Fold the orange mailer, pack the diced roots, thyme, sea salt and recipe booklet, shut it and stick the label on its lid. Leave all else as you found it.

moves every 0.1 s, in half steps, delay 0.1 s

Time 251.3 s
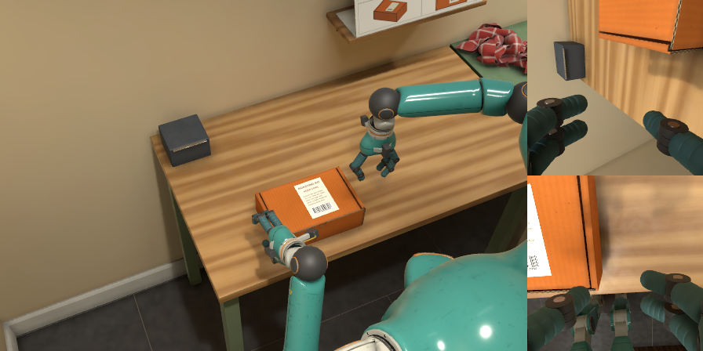C550 R562796507500600500593500537040t500471645i512528647m488529646e636728497 L493799464459557571522582447045t500532645i512470647m488470647e513821373

hold
hold
hold
hold
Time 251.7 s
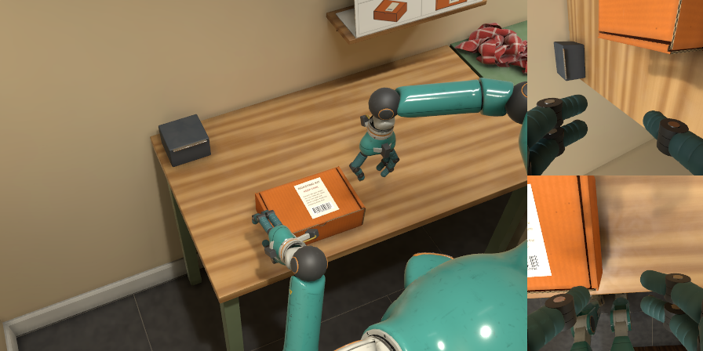C550 R562796507500600500593500537040t500471645i512528647m488529646e635728497 L493799464459557571522582447045t500532645i512470647m488470647e513821373

done
